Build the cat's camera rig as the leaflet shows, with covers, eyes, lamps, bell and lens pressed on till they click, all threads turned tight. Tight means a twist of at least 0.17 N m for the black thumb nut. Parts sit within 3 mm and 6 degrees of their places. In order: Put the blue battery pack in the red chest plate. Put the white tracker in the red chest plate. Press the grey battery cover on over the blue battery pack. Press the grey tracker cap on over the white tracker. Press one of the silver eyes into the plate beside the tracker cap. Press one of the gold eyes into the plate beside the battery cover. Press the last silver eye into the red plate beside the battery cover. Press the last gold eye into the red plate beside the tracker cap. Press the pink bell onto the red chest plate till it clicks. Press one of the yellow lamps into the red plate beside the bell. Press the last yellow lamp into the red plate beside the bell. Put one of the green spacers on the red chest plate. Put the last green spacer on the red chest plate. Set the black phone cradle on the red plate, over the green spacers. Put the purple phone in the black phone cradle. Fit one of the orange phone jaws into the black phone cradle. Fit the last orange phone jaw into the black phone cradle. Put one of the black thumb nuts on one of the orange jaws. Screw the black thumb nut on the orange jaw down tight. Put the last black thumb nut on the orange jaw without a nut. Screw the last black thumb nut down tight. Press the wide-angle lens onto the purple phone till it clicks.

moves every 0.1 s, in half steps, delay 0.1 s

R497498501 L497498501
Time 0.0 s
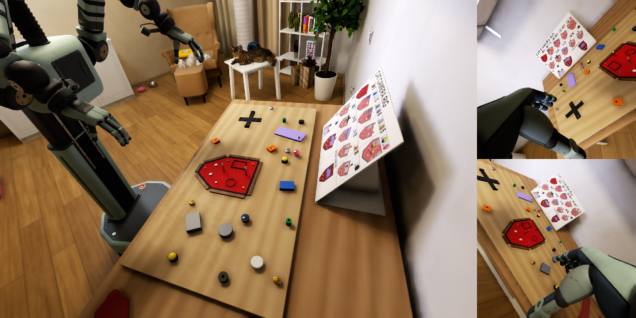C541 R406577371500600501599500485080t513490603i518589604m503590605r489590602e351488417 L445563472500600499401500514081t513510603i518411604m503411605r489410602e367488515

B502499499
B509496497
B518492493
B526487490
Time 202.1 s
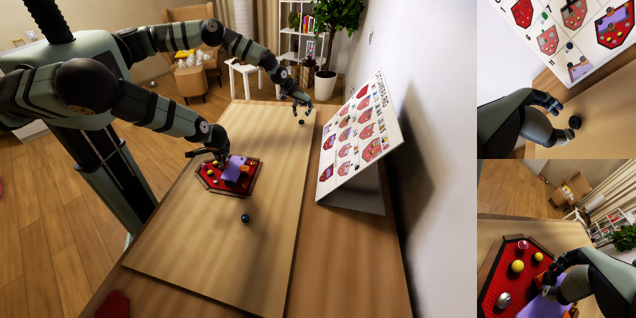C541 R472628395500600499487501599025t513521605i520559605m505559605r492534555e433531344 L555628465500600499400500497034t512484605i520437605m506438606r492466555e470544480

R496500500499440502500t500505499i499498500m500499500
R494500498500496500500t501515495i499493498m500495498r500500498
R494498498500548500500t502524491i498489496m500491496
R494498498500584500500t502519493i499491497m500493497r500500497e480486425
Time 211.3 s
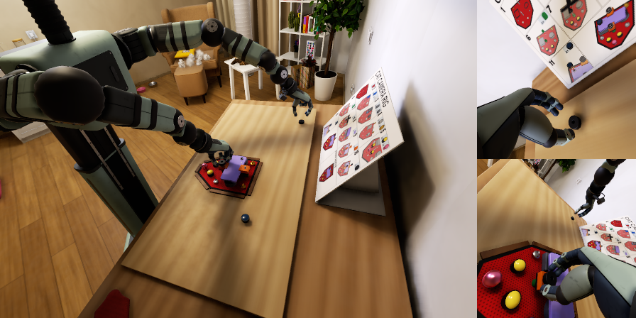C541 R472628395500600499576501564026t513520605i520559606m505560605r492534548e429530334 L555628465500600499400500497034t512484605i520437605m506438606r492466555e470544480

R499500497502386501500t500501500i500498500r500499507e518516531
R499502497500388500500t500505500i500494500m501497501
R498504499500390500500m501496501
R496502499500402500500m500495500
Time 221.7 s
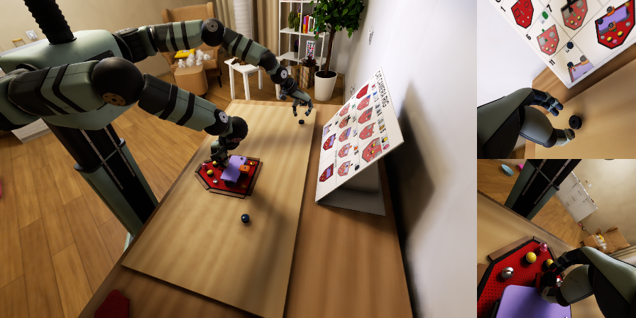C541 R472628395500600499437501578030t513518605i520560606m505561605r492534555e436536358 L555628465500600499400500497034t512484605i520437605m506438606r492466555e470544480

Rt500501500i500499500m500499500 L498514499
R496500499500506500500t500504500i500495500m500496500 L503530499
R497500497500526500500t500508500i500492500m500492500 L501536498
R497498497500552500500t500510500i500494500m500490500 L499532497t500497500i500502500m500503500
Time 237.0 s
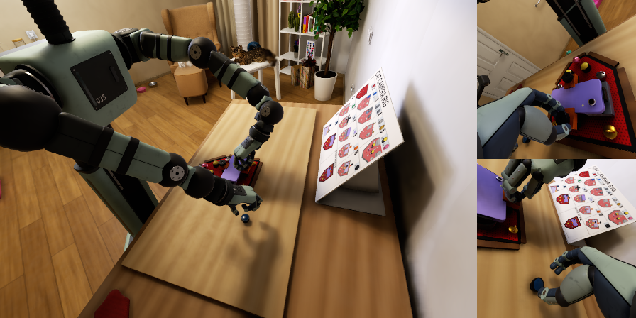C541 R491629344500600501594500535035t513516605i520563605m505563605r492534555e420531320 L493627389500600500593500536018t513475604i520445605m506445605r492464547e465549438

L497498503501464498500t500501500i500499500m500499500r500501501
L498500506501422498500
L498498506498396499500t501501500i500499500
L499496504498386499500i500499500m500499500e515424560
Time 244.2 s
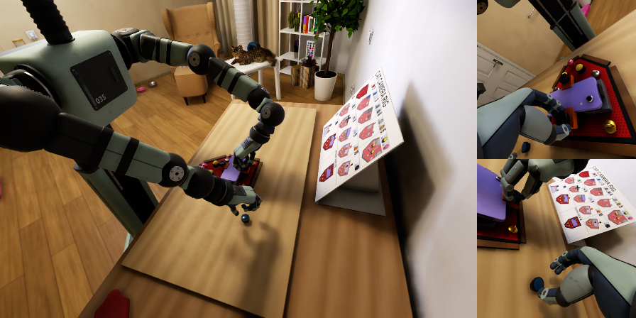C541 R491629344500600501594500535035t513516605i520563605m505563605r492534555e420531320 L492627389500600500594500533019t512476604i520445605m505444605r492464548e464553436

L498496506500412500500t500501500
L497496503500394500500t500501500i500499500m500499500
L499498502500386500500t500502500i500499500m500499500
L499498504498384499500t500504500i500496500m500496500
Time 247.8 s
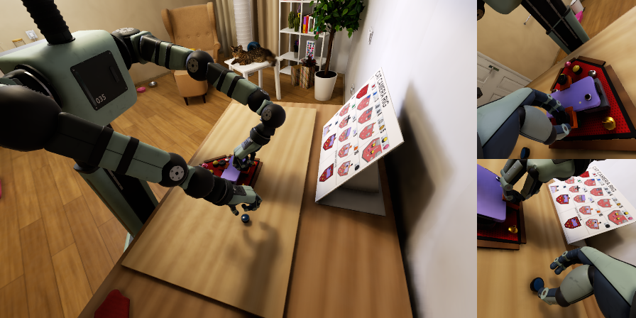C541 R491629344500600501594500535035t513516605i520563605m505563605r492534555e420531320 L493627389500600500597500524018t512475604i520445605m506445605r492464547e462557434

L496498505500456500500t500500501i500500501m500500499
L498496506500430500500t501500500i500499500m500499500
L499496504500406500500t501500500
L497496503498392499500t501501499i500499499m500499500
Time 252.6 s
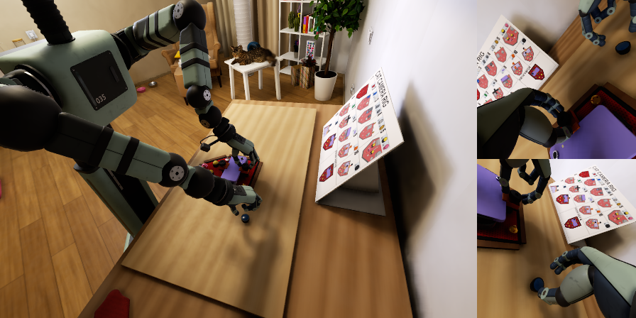C541 R491629344500600501594500535035t513516605i520563605m505563605r492534555e420531320 L492627389499600499401500514024t512479604i520443605m505442605r492466555e462524436

L496500500500454500500t501497500m500502500
L497500503500510500500t502483495i499508498m500508497r500500499
L499500504502558501500t504472488i498515495m499513494r500500497e522484543
L499500504502588501500t503475490i498513495m500511495
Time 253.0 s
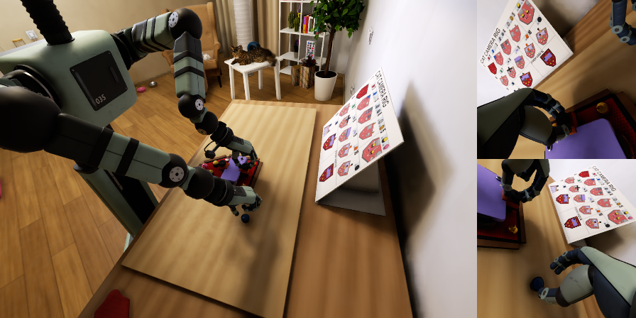C541 R491629344500600501594500535035t513516605i520563605m505563605r492534555e420531320 L492627389500600499400500499017t513475603i520445605m505446604r492466554e459528429

L499500504500604500500t502477491i498514495
L499500502499606502500m500510496r500500498
L499500502499606502500t500480493i498513496m499509497r500500498
L499498502497612501500t500483494i499511497m499508497r500500498
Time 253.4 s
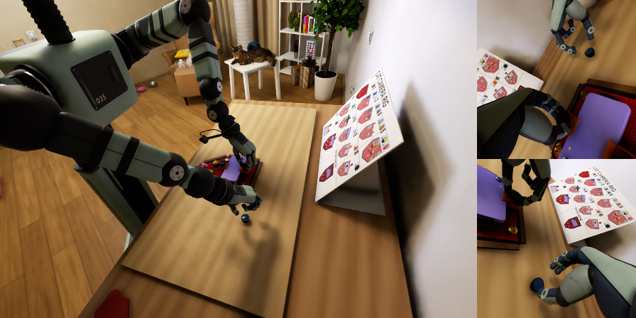C541 R491629344500600501594500535035t513516605i520563605m505563605r492534555e420531320 L492628389499600501426499567016t514474603i520445605m505447604r492466551e465522445

L499498502498616499500t500485495i499509498m500506498r500500498
L499500502500616500500t499488496i499508498m501505498r500500498
L499500502500618500500t499490497i499507498m501504498r500499498
L497500501499618502500t498492498i499506498m501503499
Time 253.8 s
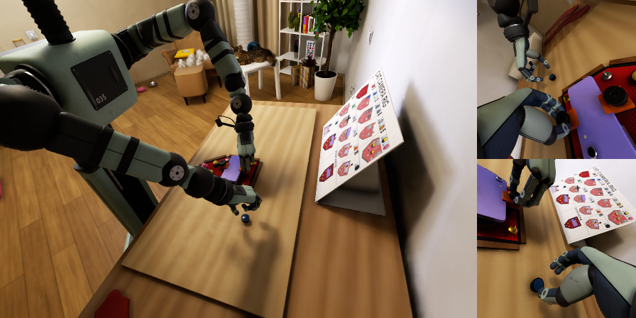C541 R491629344500600501594500535035t513516605i520563605m505563605r492534555e420531320 L492627389500600501503499600017t513475604i520444605m505446605r492466549e467525451

L497500501499616502500t499493498
L497500501500614500500t499491498m500504499r499499499
L499500504501610498500t500488497i499507498m500505498e485602451
L497500503501592498500i499508498
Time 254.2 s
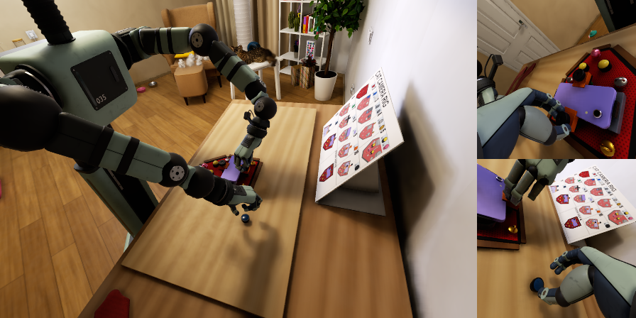C541 R491629344500600501594500535035t513516605i520563605m505563605r492534555e420531320 L492628389501600500579499562018t512475604i520444605m505445605r491464547e467541443

L497500503502568501500m500507498e469584453
L497500503502538501500
hold
Lt501490497m499505498
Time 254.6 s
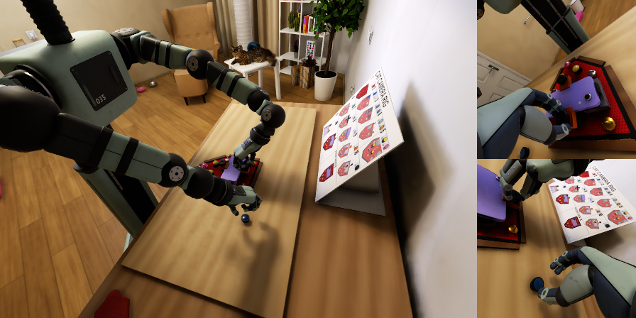C541 R491629344500600501594500535035t513516605i520563605m505563605r492534555e420531320 L493628389500600501597500524017t512475604i521445605m506446605r491464547e463556434

Lt501492497i498507498
L497498503500494500500t500494498i499505499m500503499
L497498503500472500500t500498500i500502500m501501500
L499496504501446498500t500500501i501500500m501500500
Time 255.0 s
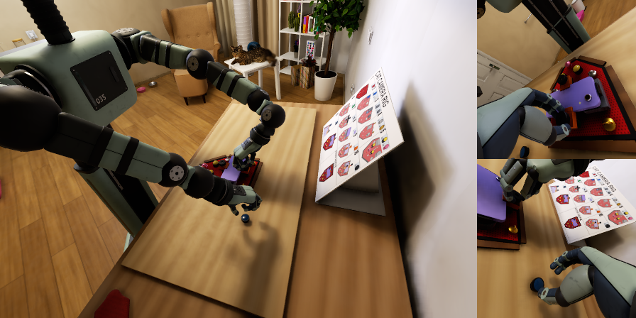C541 R491629344500600501594500535035t513516605i520563605m505563605r492534555e420531320 L492628389500600501596500528018t512475604i520445605m505446605r491464547e463556434

L498496506499420497500i500499500m500499500
L497496503498398499500t501501500i500499500
L497496503497388501500i500499500m500499500
L497496503497384501500t501503500i500497500m500497500
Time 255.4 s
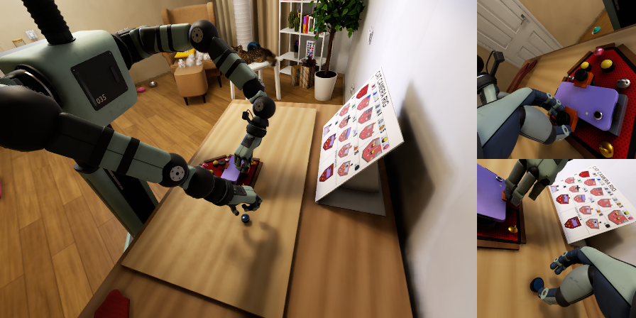C541 R491629344499600501594500535035t513516605i520563605m505563605r492534555e420531320 L492627389500600501559499580021t511477605i521443605m506443605r491464547e468539444

L497496503500384500500t501503500i500496500m500496500
L497496501500386500500t500503500r500501502
L497498501501386498500t500503500i499499500r500501504
L499500502501386498500r500501504
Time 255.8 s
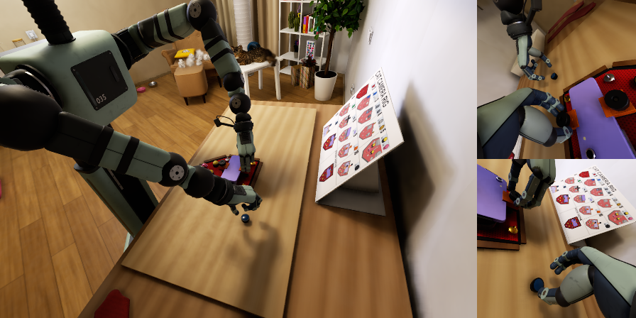C541 R491629344500600501594500535035t513516605i520563605m505563605r492534555e420531320 L492627390499600500476499597028t512480604i521439605m506439605r491465548e468526454

L498500499501390498500r501501505
L498498499499394497500t501499500i500501500m500501500r501501505
L499500497501394498500t501495500i500504500m500505500
L499502497501392498500i500505500r500500502
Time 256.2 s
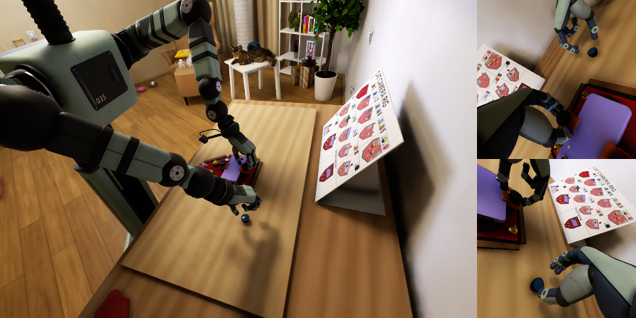C541 R491629344500600501594500535035t513516605i520563605m505563605r492534555e420531320 L492627390499600499412499548028t512481604i520440605m506440605r492466554e465523446

L498502499501402498500t500499500i500501500m500501500
L498500499501420498500t501490498i499505499m499505498r500500499
L497500501501464498500t502480493i499510497m499509496r500500497
L497500501500520500500t503473489i498514496m499513495
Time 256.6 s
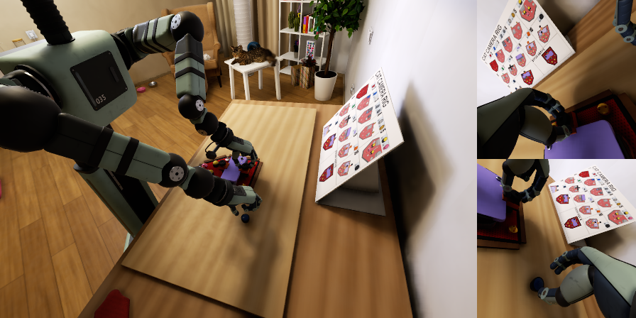C541 R491629344500600501594500535035t513516605i520563605m505563605r492534555e420531320 L492628389500600499401500486019t512476604i520444605m505444605r492466555e460530430

L500500504502566501500t503476490i498512496
L500500504500594500500t502478492r500500498
L500498504500606500500t501481493i499510497m500509497r500500498
L500498504499606502500t500484495i499508498m500507498r500500498
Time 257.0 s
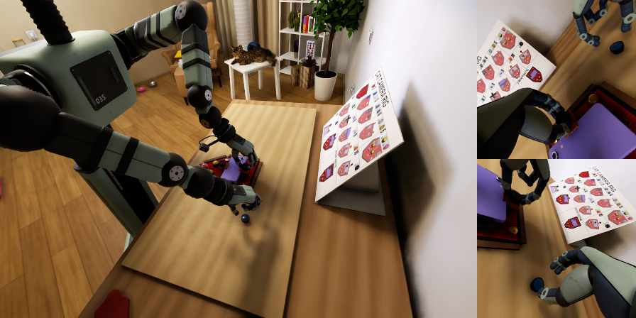C541 R491629344500600501594500535035t513516605i520563605m505563605r492534555e420531320 L492628389500600500407500537017t514474604i519445605m505446604r492466552e463525438

L499498502499608502500t499489497i499505499m500505499r500500498e522500569
L499498502500612500500t498492498i499504499m500503499r500500498
L499498502498616499500t498495498i500503499m501502499r500500498
L500498500497618501500t498496499i500502499r500499498
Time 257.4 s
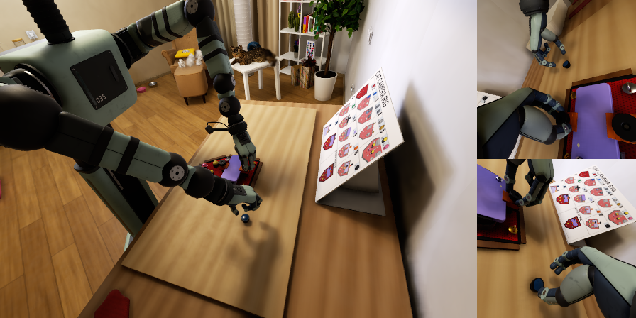C541 R491629344500600501594500535035t513516605i520563605m505563605r492534555e420531320 L492627389499600501464499593018t513475604i520445605m505445605r492466549e467523452

L500500500499618502500i500503499r500499499
L499498502500618500500t499492498i499504499m500504499r500499500
L499498502498618499500t499487496i499506498m500506498
L497500501498616499500t499486496i499507498r499499499
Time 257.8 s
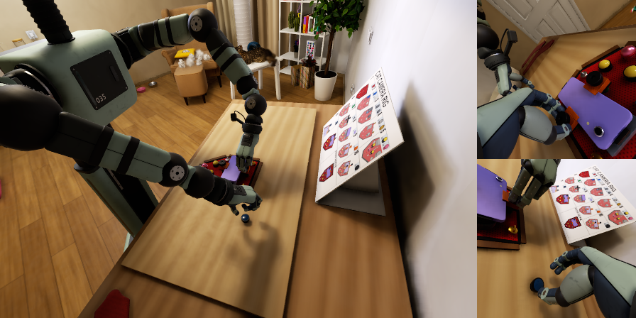C541 R491629344500600501594500535035t513516605i520563605m505563605r492534555e420531320 L492628389500600501549499587019t513475604i520445605m506444605r492465548e468532448

L497500501500608500500m499507497e480604447
L497498501500588500500
L497498501500556500500t499492498i499505499m500505499
L497496503501502498500t500498500i500501500m501501500
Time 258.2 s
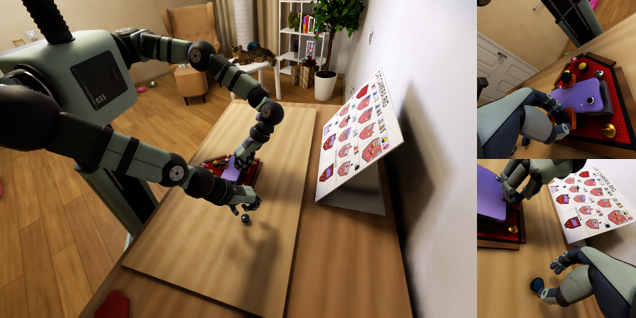C541 R491629344500600501594500535035t513516605i520563605m505563605r492534555e420531320 L493628389500600500594500534017t513475604i520445605m505445605r491464547e465551437

L497494503501452498500t500501500i500499500m501500500r500500501
L497496503500416500500m500499500
L497496503498396499500t500501500i500499500e518416548
L497494503498388499500i500499500m500499500
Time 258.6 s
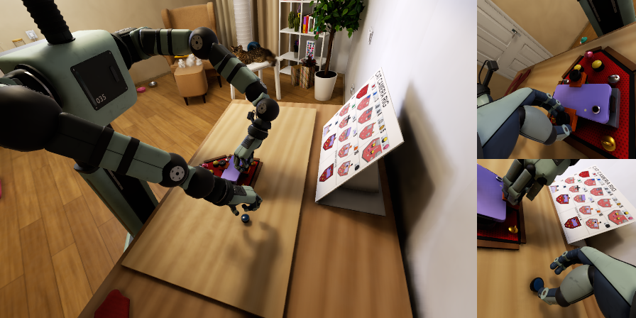C541 R491629344499600501594500535035t513516605i520563605m505563605r492534555e420531320 L492628389500600501572499570021t512477604i520443605m506443605r491464548e467543442

L497496503497386501500t501503500i500497500m500497500
L497498501498386499500
L497498501500386500500t500503500r501501501
L497498501500386500500t500503500r501501504
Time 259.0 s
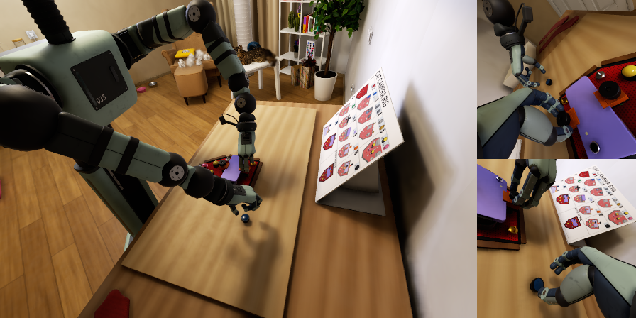C541 R491629344500600501594500535035t513516605i520563605m505563605r492534555e420531320 L492627389499600500493500600026t513479604i520440605m506440605r491464548e467526451

L497500501501386498500m500499500r500501504
L498498499501390498500r500501505
L498498499501394498500t500498500i500501500m500502500r500501504e483510440
L498500499501394498500t500495500i500505500m500505500
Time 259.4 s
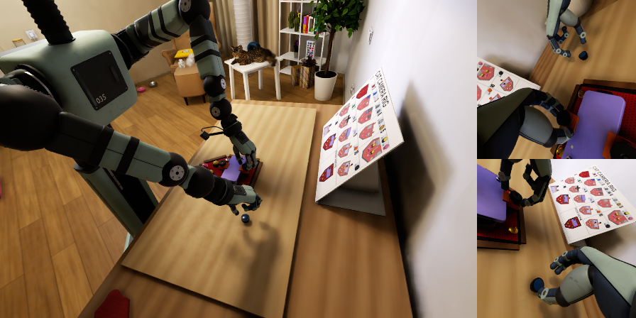C541 R491629344500600501594500535035t513516605i520563605m505563605r492534555e420531320 L492627390499600500421499561029t513481604i520440605m506439605r492466553e465521446

L499504497501394498500m500505500
L497502497501406498500t500499500i499500500m500501500
L496500500501426498500t501490497i499504499m499504498r500500499
L497500503501476498500t502478493i498511497m499511496r500500498
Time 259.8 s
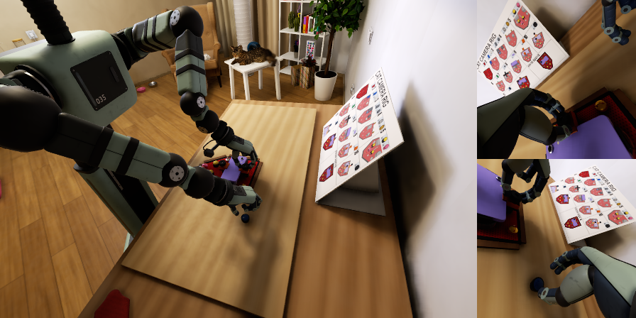C541 R491629344500600501594500535035t513516605i520563605m505563605r492534555e420531320 L492627389500600499400500493022t513477604i520443605m506444605r492466555e460528431

L499502502500530500500t503472488i498514495m499514494
L501500503500572500500t503475490r500500498
L499500504500598500500t503477491i499512496m500510496r500500498
L499500502499606502500t502480493i499511497m500508497r500500498
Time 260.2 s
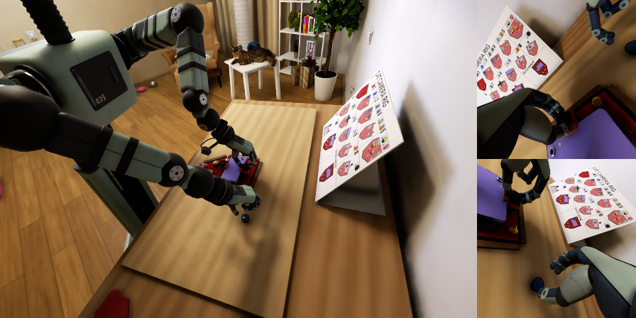C541 R491629344500600501594500535035t513516605i520563605m505563605r492534555e420531320 L492628389500600500403500522016t513474604i519445605m505447604r492466553e461526433

L499500502499606502500t501483494i499509498m500507498r500500498
L499498502500608500500t500487496i499507499m500505499r500500498e522502565
L497498501500614500500t500490497i500506499m500504499r500500498
L498500499499616502500t500493498i500505499m501503499r500500498
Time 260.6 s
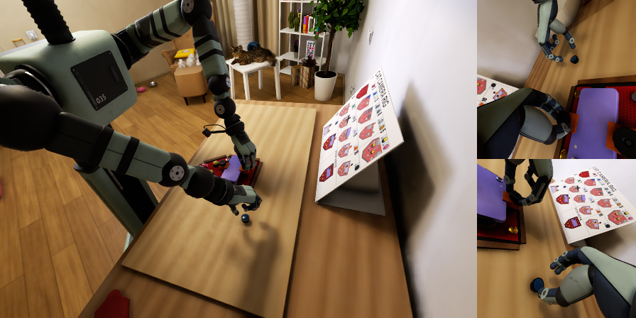C541 R491629344500600501594500535035t513516605i520563605m505563605r492534555e420531320 L492627389500600501449499586017t513474604i519444605m505446605r492466550e466522449

L498500499499618502500t499495499i500504499m501502499r500499498
L497500501498618499500t499497499i500503499m500501499
L497500501498616499500r500498500
L497500503500614500500r500499501
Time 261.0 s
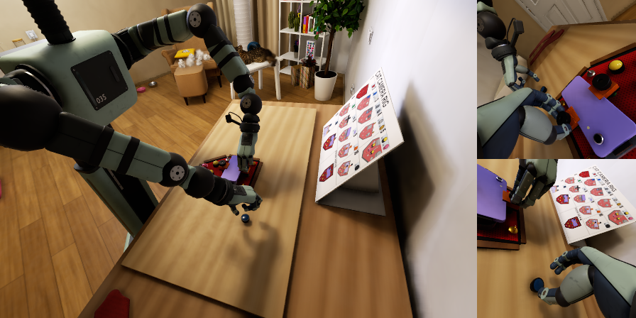C541 R491629344500600501594500535035t513516605i520563605m505563605r492534555e420531320 L493627389500600500534500594018t513476604i520444605m505446605r492465548e468529449

L497500503502612501500t500492498i499504499m500503499
L497500503502602501500t501487496i499507498m500505498e483600450
L496500505502582501500t501485496i499508498m500506498r500500499
L494498504501554503500t501486496i499509498m500507498
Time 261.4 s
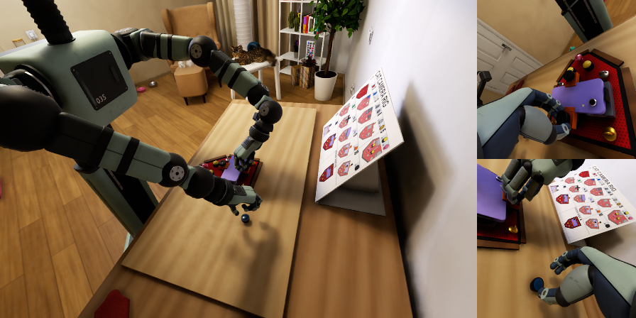C541 R491629344500600501594500535035t513516605i520563605m505563605r492534555e420531320 L493628389501600500591499541017t513474604i520444605m505446605r492464549e466548439

L494498504500524500500r500499498
Lt501487496m500506498
Lt501489497i499506499m500504499
Lt500492498i499505499m500503499
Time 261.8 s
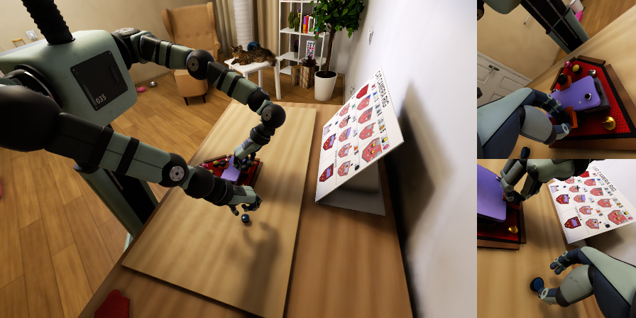C541 R491629344500600501594500535035t513516605i520563605m505563605r492534555e420531320 L493628389500600500597500524017t513475604i520445605m505446605r492464547e463556434

R497506501 L496498505502488501500t500495499i499503499m500502499
R498520499 L498496506502462501500t500499500i500501500m500501500
R496528499 L498496506501436498500t501500500i500499500m500500499
R496528500 L498496506499412497500t501500500m500499500
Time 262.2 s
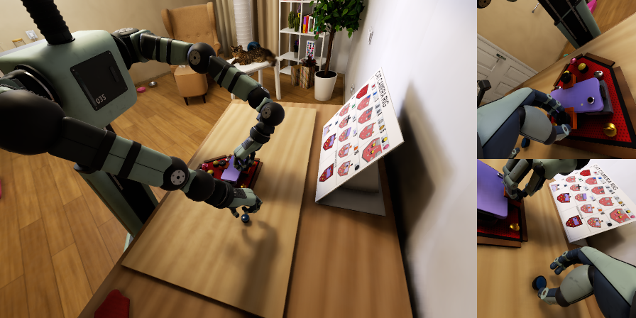C541 R491632344500600501594500535035t513516605i520563605m505563605r492534555e420532320 L493627389500600501590499543019t511476604i520444606m505445605r492463547e465552437

R497524501t500503499i500498500m500498500 L497496503498398499500t501501500i500499500
R497518501t500506499i500494500m500494500 L497496503498390499500i500499500m500499500
R497512501t500505500i500491500m500491500 L497496503498384499500t501504500i500496500m500497500
Rt500504500i500495500m500495500 L497496503498384499500m500496500
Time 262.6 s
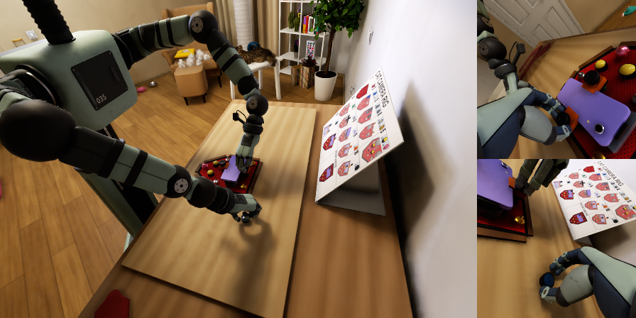C541 R490637344499600501594500535027t513519604i520559605m505560605r492534555e421536321 L492627389500600501534499594022t512477604i520442606m505443605r492463547e468533448

Rt500503500i500495500m500495500 L497496501500386500500
Rt500501500i500498500m500498500 L500498500500386500500r500501503
Rt501515496i499492498m500493498r500500499 L500498500501386498500t500501500r500501504
Rt503528489i498487495m499488494r500500497 L498500499501392498500r500501504
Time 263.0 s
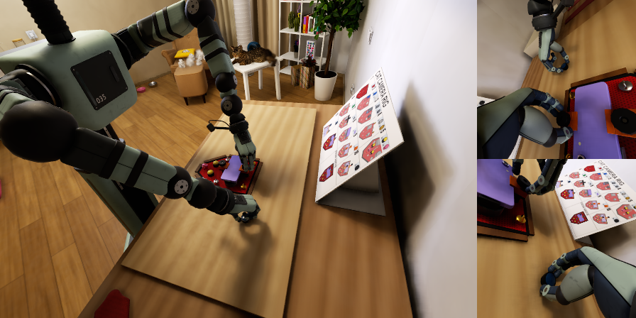C541 R490638344500600501594500535021t513521605i520554606m505555605r492534555e422537321 L492627390498600500450499586029t512481604i520439606m505440605r492464548e467524453

Rt504535483i498483493m499484492 L496498499499396497500t500501500r500501504e485512436
Rt504533484 L498502499501394498500r500501504
Rt503533484i497481492m499483492r500500498 L501502498501392498500r500501504
Rt503532485r500500498 L498502499501406498500
